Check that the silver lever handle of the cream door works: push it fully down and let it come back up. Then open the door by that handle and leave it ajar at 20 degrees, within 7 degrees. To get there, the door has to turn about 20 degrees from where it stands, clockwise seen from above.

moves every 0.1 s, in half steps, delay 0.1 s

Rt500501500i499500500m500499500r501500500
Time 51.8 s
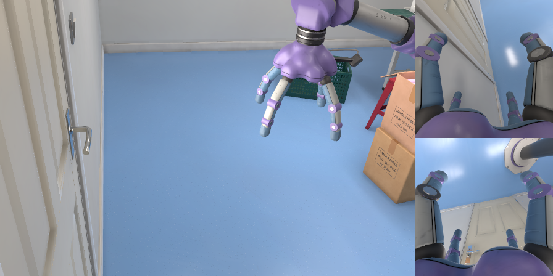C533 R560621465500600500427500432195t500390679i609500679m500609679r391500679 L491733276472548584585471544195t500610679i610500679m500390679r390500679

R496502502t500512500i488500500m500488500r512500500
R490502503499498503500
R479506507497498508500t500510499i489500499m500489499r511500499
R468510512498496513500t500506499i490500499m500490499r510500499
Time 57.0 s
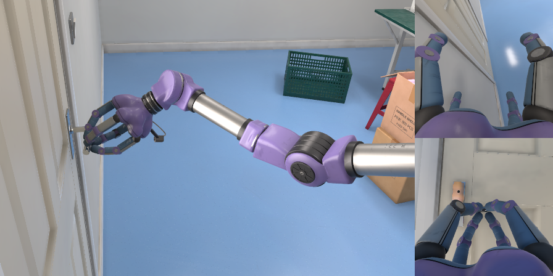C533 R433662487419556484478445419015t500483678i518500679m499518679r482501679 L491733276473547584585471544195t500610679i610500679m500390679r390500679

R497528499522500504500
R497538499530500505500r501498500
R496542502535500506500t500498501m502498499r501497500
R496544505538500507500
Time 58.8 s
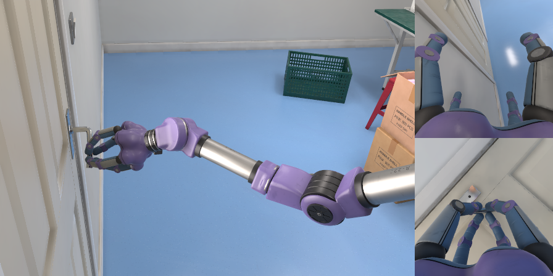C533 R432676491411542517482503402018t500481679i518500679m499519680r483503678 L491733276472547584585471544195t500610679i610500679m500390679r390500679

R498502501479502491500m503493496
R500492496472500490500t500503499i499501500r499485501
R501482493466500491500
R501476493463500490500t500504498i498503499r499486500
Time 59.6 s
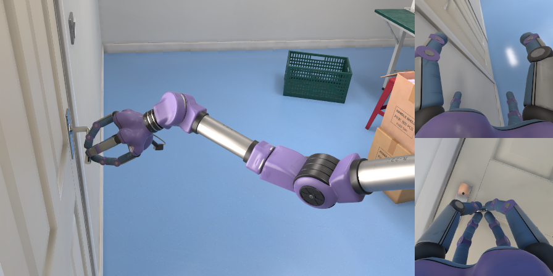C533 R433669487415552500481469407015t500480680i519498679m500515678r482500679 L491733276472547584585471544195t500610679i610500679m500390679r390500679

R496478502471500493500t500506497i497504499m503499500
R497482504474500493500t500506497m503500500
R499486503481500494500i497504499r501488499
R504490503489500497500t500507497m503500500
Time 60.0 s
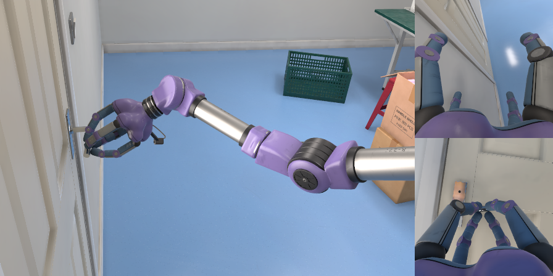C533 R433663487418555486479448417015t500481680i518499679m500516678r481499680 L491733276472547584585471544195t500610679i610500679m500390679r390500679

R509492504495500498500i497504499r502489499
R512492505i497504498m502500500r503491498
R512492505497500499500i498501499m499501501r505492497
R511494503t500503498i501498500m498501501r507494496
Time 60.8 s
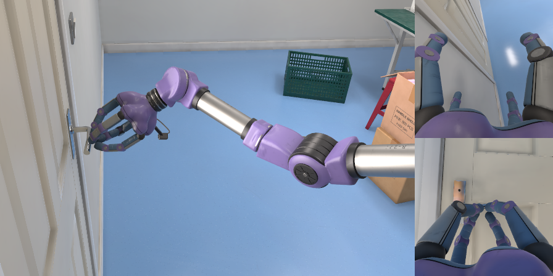C533 R436660488419556483478444420012t500486678i517500679m501517679r483489678 L491733277473547584585471544195t500610679i610500679m500390679r390500679

Rr499504501
R497502499r500509500
R493504499
R489508497r500505500
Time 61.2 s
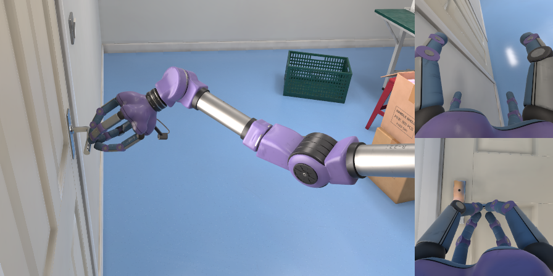C533 R436660488419556483478444420015t500483679i517500679m500518679r483497679 L491733276472548584585471544195t500610679i610500679m500390679r390500679

R489508497
R489508497
R490506498
R492508497503502501500t500499500
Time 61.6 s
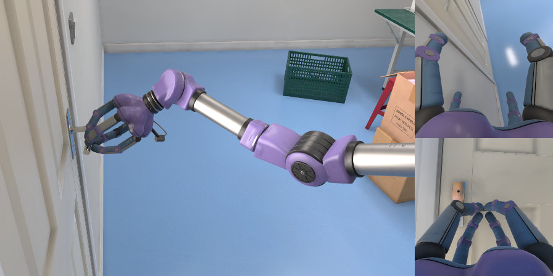C533 R434661487419556483478444420015t500483679i517500679m500518679r482501679 L491733276472548584585471544195t500610679i610500679m500390679r390500679

R496510497507502501500
R496518497515500503500r500498500
R496528497522500504500t500498501
R497538499530500505500m501498499
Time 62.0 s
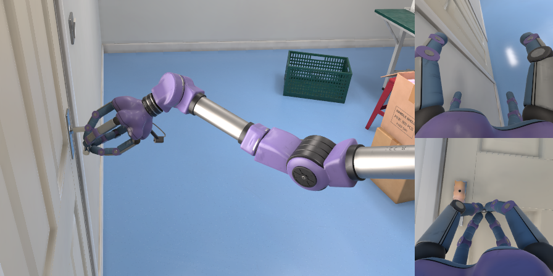C533 R433663487418555488479450416016t500484678i518500679m499519679r482502679 L491733276472547584585471544195t500610679i610500679m500390679r390500679

R496544502535500506500r501497500
R496546505538500507500m502497499r501496500
R495546507538500507500t500497502
R495544512537500506500r501494501
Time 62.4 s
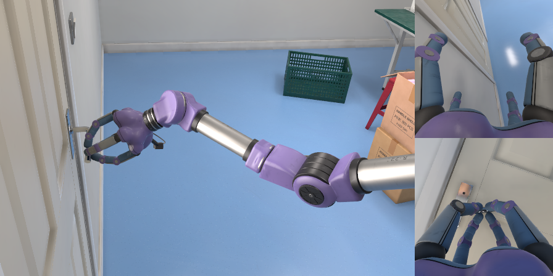C533 R433668488415553500481468407017t500483678i518500679m499519679r482503678 L491733276472547584585471544195t500610679i610500679m500390679r390500679

R494542514536500504500m502496499
R498538514530500505500r500493501
R503532514522502504500t500501500m501496498r500492501
R512526514514504502500r500491501
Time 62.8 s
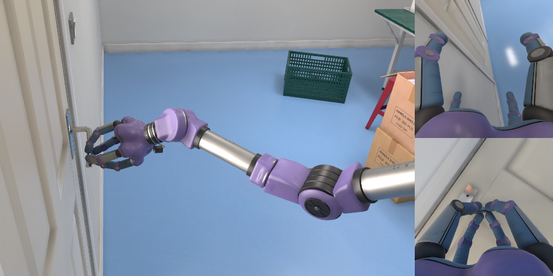C533 R432674490412546512482493402019t500480680i518500679m500519680r482503679 L491733276472547584585471544195t500610679i610500679m500390679r390500679

R523520513t500501499m502495497
R537518514504504498500t500501499r502490499
R549514515501504497500r505489497
R561512513499506498500m505493496r507488496 L500500500
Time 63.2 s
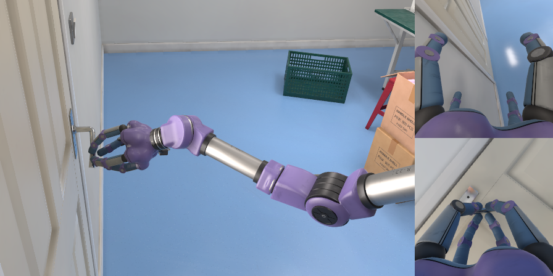C533 R437676491412544516481497402018t500482679i518500679m497520680r477504682 L491733276473547584585471544195t500610679i610500679m500390679r390500679

R567510512497506499500m506493497r508487496
R572512512497508499500m505493496r509486495
R576512512496508497500r509486495
R580512510496508497500r509486495
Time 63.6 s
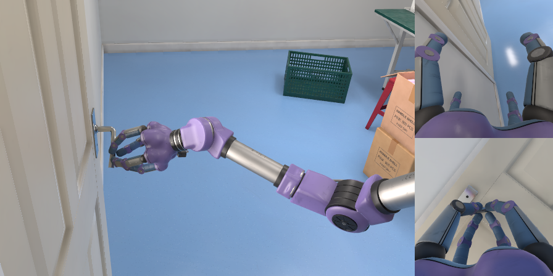C533 R451676492412544519477495403016t500482679i518500679m501517678r479503680 L491733276473547584585471544195t500610679i610500679m500390679r390500679

R582510506497506499500r509485495
R581512503497506499500m500498500r510484495 L499500503
R580510501495508498500m500499501r510484494
R577510500494508497500m499501501r510484494
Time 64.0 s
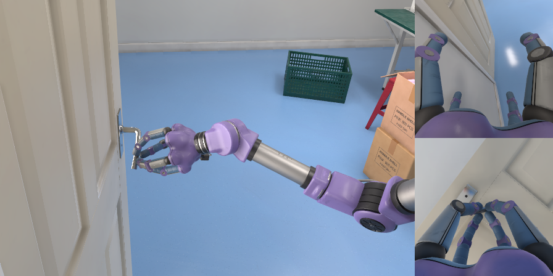C533 R467676491413544521474494404011t500482679i518500679m503513676r480503680 L491733276473547584585471544195t500610679i610500679m500390679r390500679

R572508499492506497500m498502502r511483494
R565504495487506498500m498503502r511483494
R557500493483506498500m497503502r510482494
R549494490476506497500m498503501
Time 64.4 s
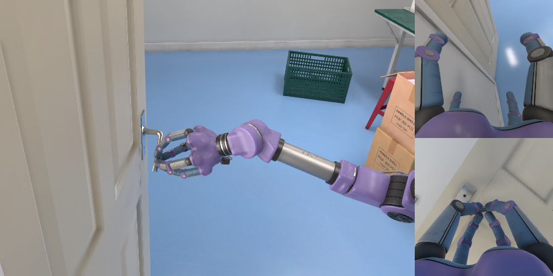C533 R480676489413545522470489405013t500482679i518500679m502515678r482502679 L491733276473547584585471544195t500610679i610500679m500390679r390500679

R539490488470506495500r509482494
R527484491466504495500r509482494
R517480493463502494500
R509478495461502494500
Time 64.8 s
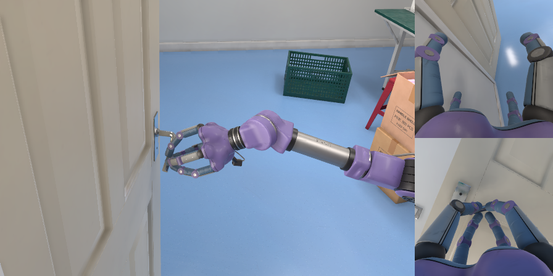C533 R488671485415550514467469411017t500481679i518500679m500517679r482501679 L491733276473547584585471544195t500610679i610500679m500390679r390500679

R504476498461502494500t500502499r509483494
R501476502463502494500t500503499r510483494
R500478504466502495500
R500480504469502496500t500505498
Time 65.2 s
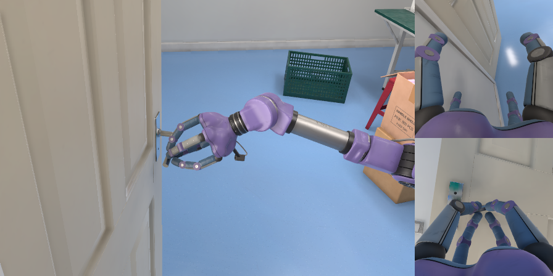C533 R489666483416554502465450421018t500480680i518500679m500518679r482499679 L491733276472547584585471544195t500610679i610500679m500390679r390500679

R501482506473502496500r510485494
R501486506478500496500t500507497
R501488506483500498500
R500494504487500498500t500508496r510486493
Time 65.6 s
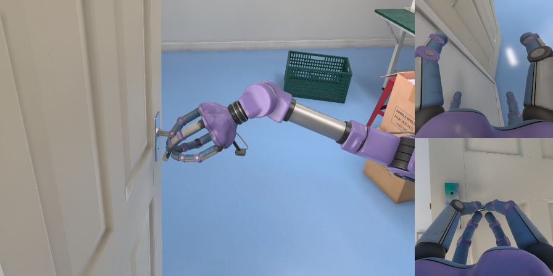C533 R489661483417556491464435433019t500479680i518500679m500518679r482499679 L491733276472547584585471544195t500610679i610500679m500390679r390500679

R502498504
Rt500509495
Rt500510495r510487493
Rt500509495i501500500m500501500r509488493
R501500502504502500500t500496496i512500500m500512500r497488494
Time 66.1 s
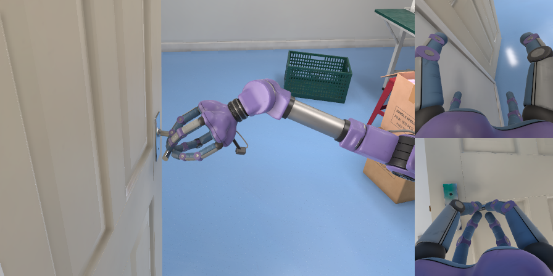C533 R489661483418556488463433436018t500480680i518500679m500518679r482498679 L491733276472547584585471544195t500610679i610500679m500390679r390500679

R501500502510502502500t500496496i509500500m500509500r498488494
R508498503510500502500t500492497i511500500m500511500r494490495
R514496502t500485499i511500500m500511500r489492497
R528492501501500497500t500484501i512500500m500513500r486495499
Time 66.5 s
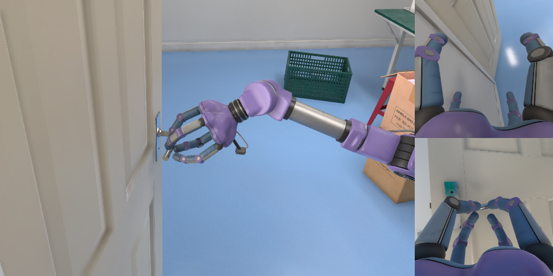C533 R489660484417555492464436433031t500476676i527500679m500527679r476490675 L491733276472547584585471544195t500610679i610500679m500390679r390500679

R541486501502500495500t500484503i514500500m500514500r481504502
R551482498500498491500t500488503i513500500m500513500r484509505
R554484494497498486500t500490502i510500500m500510500r488510504
R547488491498498483500t500489501i512500500m500512500r488509503
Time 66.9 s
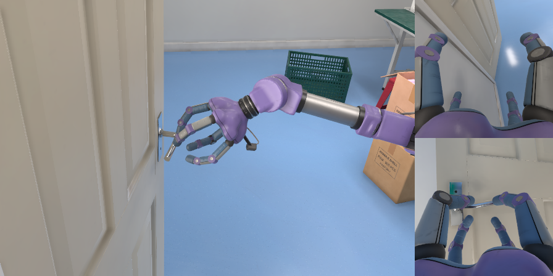C533 R496658484419558492462437432063t500458677i540500679m500540679r460489675 L491733276473547584585471544195t500610679i610500679m500390679r390500679

R541490488498496483500i509500500m500509500
R532494488499496485500
R522496491498498488500
R512498493
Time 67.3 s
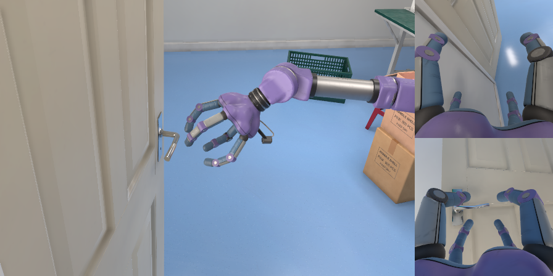C533 R506656481427567490456441432088t500446679i554500679m500554679r446500679 L491733276472548584585471544195t500610679i610500679m500390679r390500679

hold
R502500499
hold
hold
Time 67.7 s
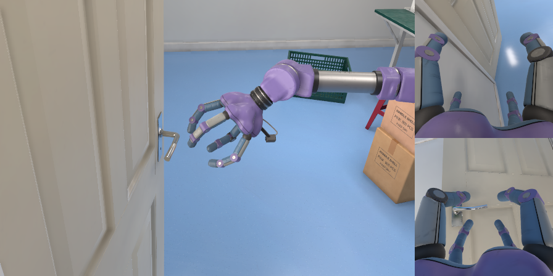C533 R508656480429569489454442433089t500445679i554500679m500554679r446500679 L491733276472547584585471544195t500610679i610500679m500390679r390500679

hold
hold
hold
hold
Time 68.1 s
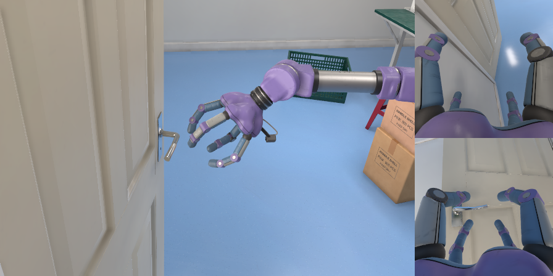C533 R508656480429569489454442432089t500445679i554500679m500554679r446500679 L491733276473548584585471544195t500610679i610500679m500390679r390500679

hold
hold
hold
hold
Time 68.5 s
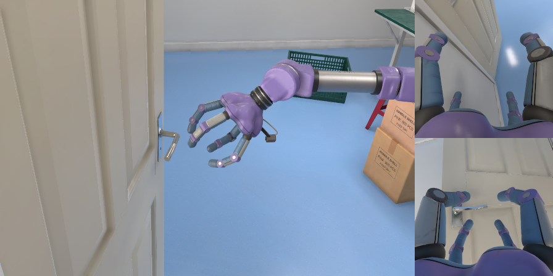C533 R508656480429569489454442432089t500445679i554500679m500554679r446500679 L491733276472547584585471544195t500610679i610500679m500390679r390500679

done
